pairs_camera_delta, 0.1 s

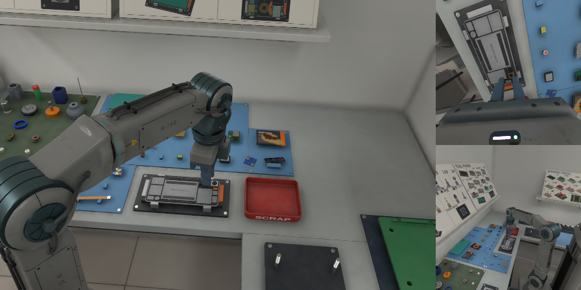R -22 71 831, -3 73 68, 25 -65 72, 17. Base. Camera 666, 3 -74 -67

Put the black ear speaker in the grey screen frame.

position x=+10 y=+23 z=-14 rotation rx=+0.2 ry=-5.5 rz=-5.1 grip=-4 | base forward=+0 left=+0 turn_left=+0.0
